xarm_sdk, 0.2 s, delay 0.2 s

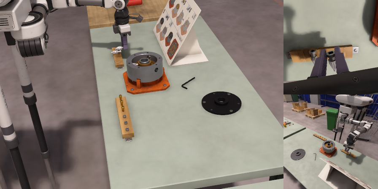R 576 326 79, 0 0 -100, 31 -95 0, 18. Base. Camera 752 -1475 976, -5 83 -55, 100 2 -6
arm.set_servo_cartesian([576.4, 326.2, 79.1, 179.8, -0.1, 18.0])
arm.set_gripper_position(139)
base.move(0.0, 0.0, 0.0)

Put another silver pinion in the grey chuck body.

arm.set_servo_cartesian([658.4, 285.4, 90.8, 179.8, 0.3, 46.7])
arm.set_gripper_position(0)
